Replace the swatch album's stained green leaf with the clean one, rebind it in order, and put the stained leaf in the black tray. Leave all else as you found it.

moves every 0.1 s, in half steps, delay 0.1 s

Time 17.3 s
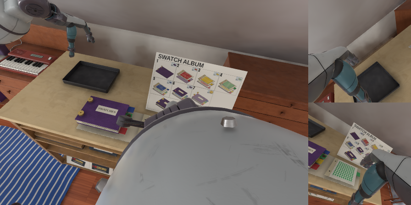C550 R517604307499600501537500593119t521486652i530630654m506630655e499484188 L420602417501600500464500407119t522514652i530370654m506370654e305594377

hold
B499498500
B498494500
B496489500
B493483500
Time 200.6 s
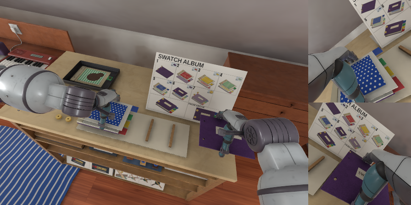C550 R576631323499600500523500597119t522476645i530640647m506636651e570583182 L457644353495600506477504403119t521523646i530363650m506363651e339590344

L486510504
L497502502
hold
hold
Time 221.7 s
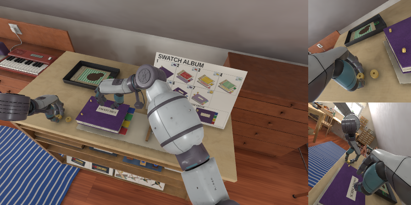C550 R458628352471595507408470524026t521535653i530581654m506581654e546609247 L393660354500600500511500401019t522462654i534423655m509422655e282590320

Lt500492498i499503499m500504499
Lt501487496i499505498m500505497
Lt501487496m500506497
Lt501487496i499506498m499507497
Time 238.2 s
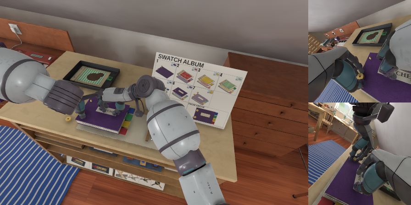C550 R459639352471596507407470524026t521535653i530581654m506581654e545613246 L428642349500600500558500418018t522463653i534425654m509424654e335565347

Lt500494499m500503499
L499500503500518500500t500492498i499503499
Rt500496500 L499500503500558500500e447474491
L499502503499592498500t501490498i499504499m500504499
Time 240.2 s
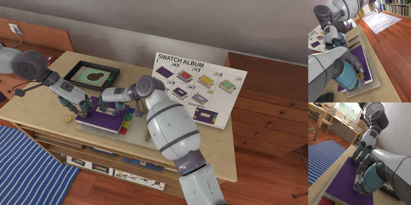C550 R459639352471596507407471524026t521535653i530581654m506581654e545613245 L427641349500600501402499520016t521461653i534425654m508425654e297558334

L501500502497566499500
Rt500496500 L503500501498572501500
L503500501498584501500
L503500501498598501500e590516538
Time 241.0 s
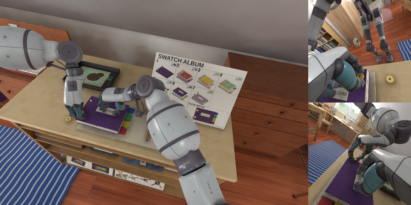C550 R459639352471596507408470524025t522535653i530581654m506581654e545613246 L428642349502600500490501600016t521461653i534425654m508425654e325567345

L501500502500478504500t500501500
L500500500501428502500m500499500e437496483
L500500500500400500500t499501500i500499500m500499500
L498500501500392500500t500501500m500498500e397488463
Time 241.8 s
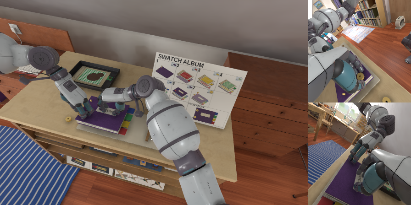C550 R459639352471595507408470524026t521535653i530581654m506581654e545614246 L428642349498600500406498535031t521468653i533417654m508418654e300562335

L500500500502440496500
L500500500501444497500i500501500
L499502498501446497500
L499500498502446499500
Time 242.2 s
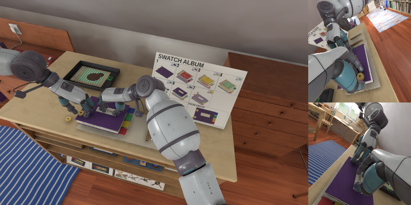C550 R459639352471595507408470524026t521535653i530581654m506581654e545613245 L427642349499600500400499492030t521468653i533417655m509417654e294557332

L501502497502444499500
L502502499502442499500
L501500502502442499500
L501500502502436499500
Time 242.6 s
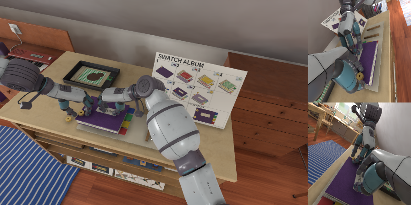C550 R459639352471595507408470524026t521535653i530581654m506581654e545613245 L427641349500600499413499451030t521468653i533417655m509417654e293559331

L503502501503428501500
L503502501503422501500e545516526
L503500501503412501500
L502500499501402502500e593514543
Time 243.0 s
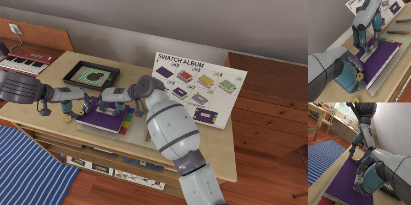C550 R458639352471596507407470524026t521535653i530581654m506581654e545613246 L427641349501600499455500411030t521468653i533417655m509417654e301564336

L502500499502396503500
L503500501502394503500t501498500i500502500m500501500e624522543
L503502501502392503500t501494500i500505500m500505500
Rt500496501 L503500501501398506500t500491500i500508500m500508500e611534527
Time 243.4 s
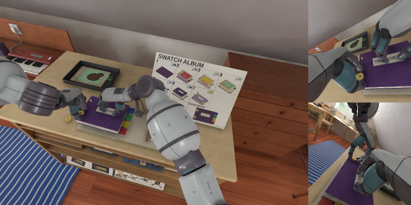C550 R459639352471596507408470524026t521535653i530581654m506581654e545613246 L427641349503600499533499406027t521466653i533419655m509418654e324569344

L502500499501438506500t500495500i500505500m500505500
L502500499501478506500t500501500i500505500m500505500
Rt500495502 Lt501497499i500501500m500501500
L500502500t502491498i499503499m500502499
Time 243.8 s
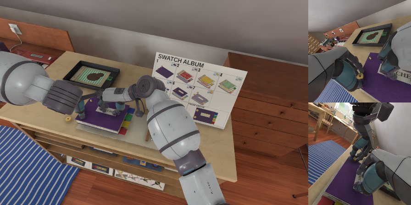C550 R459639352471596507408470524026t522535653i530581654m506581654e545613246 L427641349500600500558500419019t521463654i534424655m509424655e333572346

Lt502488497i499504498m499503498
Rt500495501
Lt501490498i499506499
Li499506499m500503499
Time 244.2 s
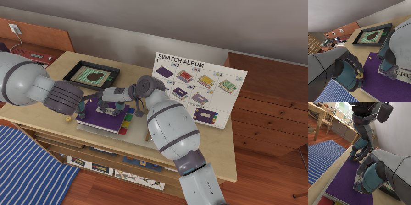C550 R459639352471596507408470524025t522536654i530581654m506581654e545613246 L428641348499600500558500418017t521461653i534423655m509425654e333572346

L499502503
Rt500494500 Lt501490497i499506498
L499502503t501489497m500503499
Lt501488497i499507498m500504499
L499502503t502486497
Rt499494501 Li499507498
L499502503499524498500t502486496
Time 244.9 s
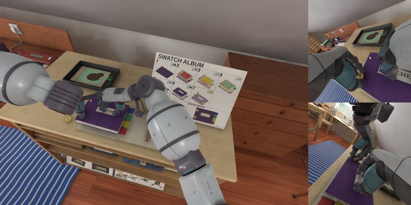C550 R459639352471595507408470524026t521535653i530581654m506581654e545613246 L428641349499600500558500418016t520461654i534424655m509425654e333572346

L500504504499568498500e436470488
L498504504500598500500
L498502504500608500500e387470467
Rt500494501 L499502503499608498500
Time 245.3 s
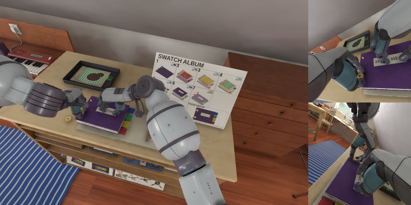C550 R458639352471595507408470524026t521535653i530581654m506581654e545613246 L428642349498600500498500400015t522461653i534424655m509426654e316566342

L499504503498604497500e386482453
L499502503498596497500
L499502503498586497500e425484462
L501504502498578497500t499488497
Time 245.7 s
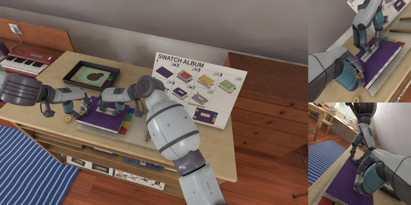C550 R458639352471595507408470524027t521534653i530581654m506581654e545613246 L427641349498600501432499427015t522460653i534424655m509426654e297561334

L501504502496572498500e467478481
Rt501495501 L501502502496564498500e484466489
L501502502498556497500e497466495
L501502502498554497500
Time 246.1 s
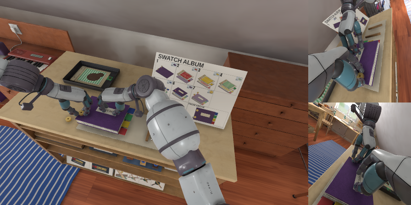C550 R458639352471595507408470524027t522534653i530581654m506581654e545613245 L427642349499600501405500467015t521460653i534424655m509425654e293555331

L501502502497554499500
L501502502497554499500
L503502501497554499500e510536508
Rt500496501 L503502501498554501500e511562510
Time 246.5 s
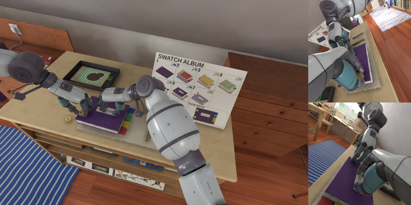C550 R458639352471595507408470524026t522534653i530581654m506581654e545613245 L427642349500600501400500508015t521460653i534424655m509426654e295557333

L503502501498560501500e520572513
L503502501498570501500
L503502501498578501500
L503502501498588501500
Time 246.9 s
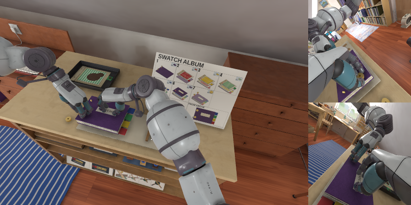C550 R459639352471596507407470524026t522535653i530581654m506581654e545613246 L427642349501600501422500563015t521460653i534424655m509425654e302569336

L503502501497600502500e595514540
L503502501498606504500
L503500501500608504500t499489497e609500536
L503500501500576504500t500495499i499503499m500502499
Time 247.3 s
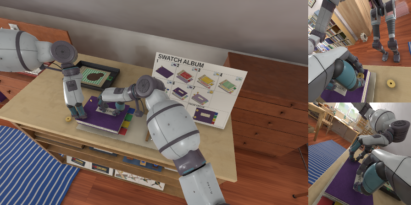C550 R459639352471596507407470524026t522535653i530581654m506581654e545613246 L427642349502600500480500598015t521460653i534424655m509425654e322571344

Lt500501500i500500499m500500499
L500500500500472504500i500499500m500499500
Rt499495501 L498500501501424502500t499501500m500499500e431500480
L498500501500398500500i500499500m500499500e403492469
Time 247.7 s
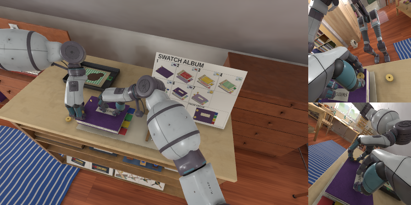C550 R459639352471595507408470524026t522535653i530581654m506581654e545613246 L428642349500600501467499594019t520462654i534422655m509424654e320571343

L498500501499392498500t501501500i500499500m500498500
L498502501501400497500t501505500i500495500m500494500e408486463
L499500498501410497500i499494500
L500498500501418497500
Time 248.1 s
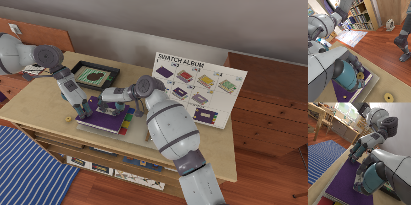C550 R459639352471596507408470524026t521535653i530581654m506581654e545613246 L428642349498600500411499546027t521466654i534418655m509419654e301568336

L500500500501428497500i500498500e448474473
L498502501501436497500
L500500500501438497500i500501500
L500500500502440499500
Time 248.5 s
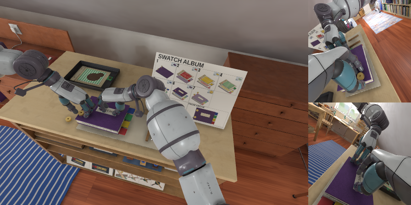C550 R459639352471595507408470524026t521535653i530581654m506581654e545613245 L427642349499600499400499497030t521467654i534416655m509417654e293563332

L500500500502442499500
L500500500502440499500
L501500502502440499500
L501500502503436501500
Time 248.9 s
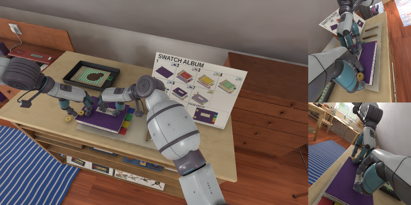C550 R459639352471595507408470524026t521535653i530581654m506581654e545613246 L427642349500600499411499455030t521467654i533417655m509417654e292564331

L503500501503428501500
L503500501504422500500
L503500501504412500500e565522533
L501500502503402501500
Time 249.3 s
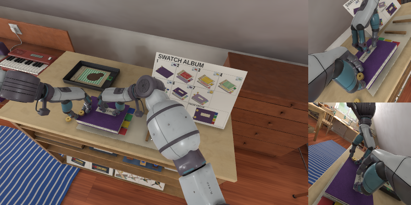C550 R458639352471596507407470524026t521535653i530581654m506581654e545613246 L427642349501600499451499413030t521467654i533417655m509417654e299570335

L504500502502396503500e610522547
L504500502502392503500t500497500i500501500e623524546
L503500501502392503500t500494500i500505500m500504500
L503500501503396505500t500494500i500508500m500507500e612532529
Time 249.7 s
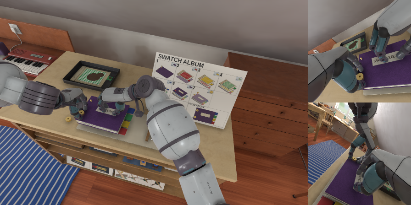C550 R459639352471596507408470524025t521535653i530581654m506581654e545613246 L428642349502600499528498404027t521465654i533419655m509418654e321576343

L501498502503428505500t500494500i500505500m500510500e584510518
L503498501503470505500t501499499i500506500m500505500
Lt501497499i500501500m500499500
Lt501492498i500503499m500501498
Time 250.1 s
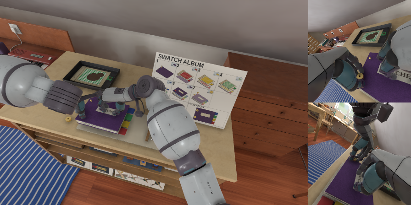C550 R459639352471596507408470524026t521535653i530581654m506581654e545613246 L428642349500600500557500418019t521463654i534425655m509424655e332578345

L501500502t501488497i499503498m500503498
Lt500492498i500502499m500502499
Rt500495501 Lt501492498
L499500503500532500500t501491498i499504499m500503499
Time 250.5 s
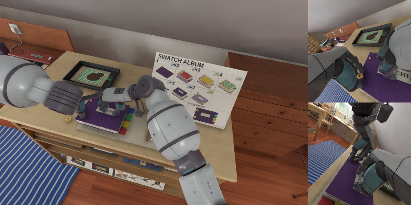C550 R459639352471595507408470524026t521535653i530581654m506581654e545613246 L428642349500600500557500418017t521461653i534425654m509423654e332578345

L499500503498576501500t501490498m500504499e429466488
Rt499494501 L497500502497600499500t501489497i499505498m500505498e400460475
L497500502499608498500t501487496e383464464
L499500503501606497500
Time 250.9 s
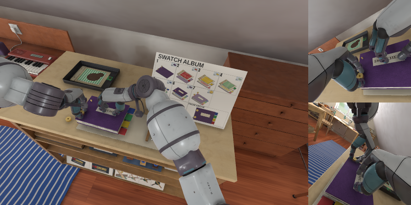C550 R458639352471595507408470524026t521535653i530581654m506581654e545613246 L428642349498600500494500400016t521461653i534425654m509424654e314570341

L499500503498602497500e389478454
L499500503498594497500
L499500503498584497500
Rt500495501 L499500503498578497500e450478472
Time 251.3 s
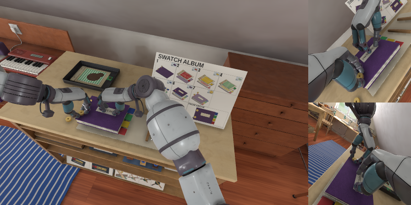C550 R458639352471595507408470524026t521535653i530581654m506581654e545613245 L427642349498600501430499429016t521461653i534425654m509424654e296566333

L501500502497572495500
L501500502496562498500e485468491
L499500503496558498500
L502500503497556499500e504480502
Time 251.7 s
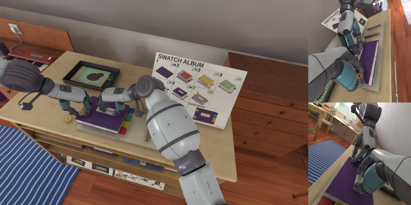C550 R458639352471595507408470524026t521535653i530581654m506581654e545613245 L427642349499600501403499476016t521460653i534425654m509424654e292560331

Rt500495501 L502500503497556499500
L501500502497556499500
L502500503497558499500e516528511
L504498502497560499500e522560512
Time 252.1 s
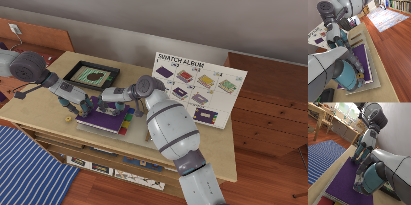C550 R458639352471596507408470524026t521535653i530581654m506581654e545613246 L427642349500600501401500513016t521461653i534425654m509424654e295562333

L503498501497570499500e530576514
L503500501498580501500
L503500501498590501500
L503498501498600501500e590516538
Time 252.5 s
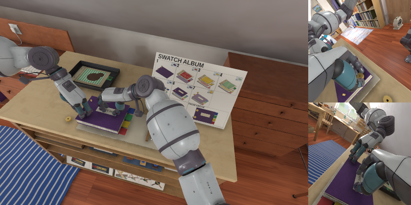C550 R458639352471596507407471524026t522535653i530581654m506581654e545613246 L427642350501600501425500566016t522460653i534425654m509424654e305574337

L503498501499608503500
L503498501500610504500e613502538
L503498501499584506500t500494498i499503499m500503499
L503496501499538506500t500501500i500501500m500501500
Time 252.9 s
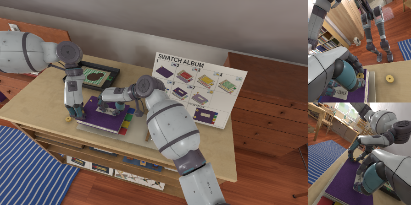C550 R459639352471596507408470524026t522535653i530581654m506581654e545613246 L428642350502600500490500599016t522460653i534425654m509423654e325575344

L500498500499484503500i500499500m500499500e493494500
Rt500495501 L500498500501432502500
L500500500501402502500t499500500i500499500m500498500e409496472
L498500501500392500500t500501500i500499500m500498500
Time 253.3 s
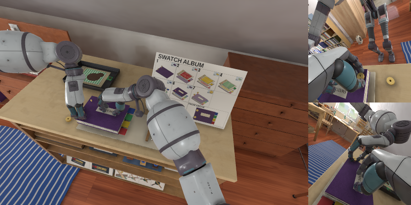C550 R459639352471596507407470524026t522535653i530581654m506581654e545613246 L428642349499600501452499588020t521462653i534423654m509422654e315575341

L497500499501398497500t501504500i500496500m500496500e402488460
L499500498500408496500t501504500
L500500500500416496500
Rt500496500 L500502500501426497500i500498500m500498500e443478472
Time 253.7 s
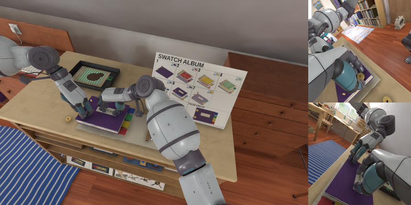C550 R459639352471595507408470524026t522535653i530581654m506581654e545613245 L428642350499600500404499529028t522467653i534419654m509419654e298572334

L499500498501434497500
L499500498501436497500
L499502498502438499500i500499500e474500485
L500500500502438499500
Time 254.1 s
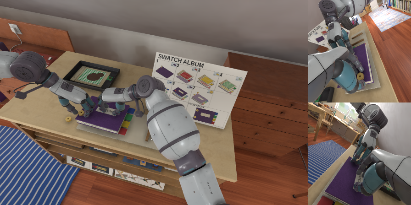C550 R459639352471595507408470524026t522535653i530581654m506581654e545613246 L427642349499600500401499487029t522467653i534418654m509417654e292568331

Rt499496501 L500500500502438499500
L501500502502438499500
L501502502502432499500
L501502502502426499500
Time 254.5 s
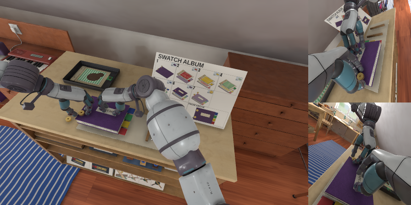C550 R459639352471596507408470524026t521535653i530581654m506581654e545613246 L427642349500600499418499443029t522467653i534417654m509417654e291572330

L503500501503420501500e541518524
L502500499503410501500
Rt500497501 L503500501504402502500e590524543
L501502502502396503500
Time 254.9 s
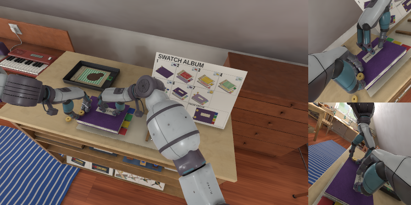C550 R458639352471596507407470524026t521535653i530581654m506581654e545613246 L427642349501600499470499404029t522467653i534417654m509417654e304577336

Rt500497502 L502500503502394503500t500499500e621530543
L503502501502404503500t500496500i500504500m500504500
L503498501503416505500t500492500i500507500m500508500e599522526
L500500500501428506500i500507500m500507500e584474525
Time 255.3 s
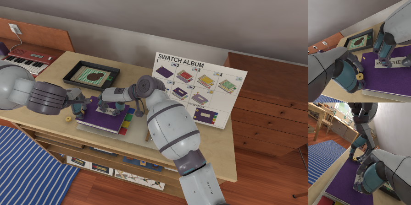C550 R459639352471596507407470524025t521536654i530581654m506581654e545613246 L428642349502600499547499412020t521463653i534422654m509422654e325583343

L501500502500456504500t500497500i499500500m500500499e554458518
Rt500495500 L501500502502484503500t501494498i499500499m500499499
Lt502489496i499502498m500502498
L499500503
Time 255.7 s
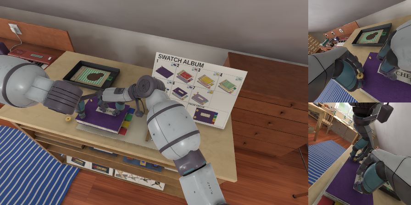C550 R459639352471596507407470524025t521536653i530581654m506581654e545613246 L428642349500600500558500418018t521461653i533422654m509423653e332578345

Rt500494501 Lt502489497i499505499m500504499
Li499506499
L499498503500506500500
R500508500 L499500503498544501500e459476495
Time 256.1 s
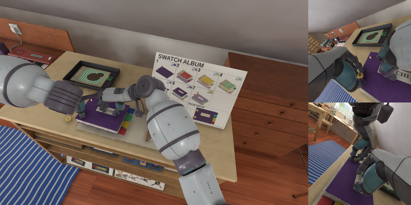C550 R459639352471595507408470524025t521536653i530581654m506581654e545613246 L428642349500600500552500415017t521460652i533422654m509424653e332578345

R500510500t500494501 L500500500498586501500
L500500500499604498500e389464473
Rt500493501 L500500500498608497500
L500500500498606497500e380474455
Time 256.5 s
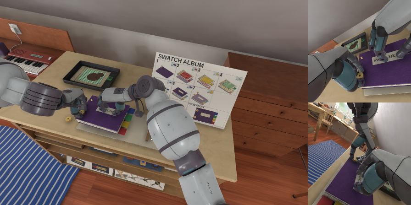C550 R458639352471596507407470524026t521535653i530581654m506581654e545613246 L427642349498600500488500401017t521460652i533422654m509424653e312571340

L500500500498602497500
L503500501498592497500e418482459
L501500502498580497500
L501500502498576497500e459480476
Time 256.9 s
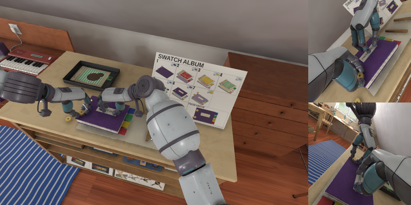C550 R458639352471596507407470524027t521534653i530581654m506581654e545613245 L427642349498600501427499432017t521460652i533422654m509424653e295566333

L501500502498568497500e474470485
Rt500495501 L502500499496560498500e490462495
L503500501496558498500t500490497
L501500502496556498500
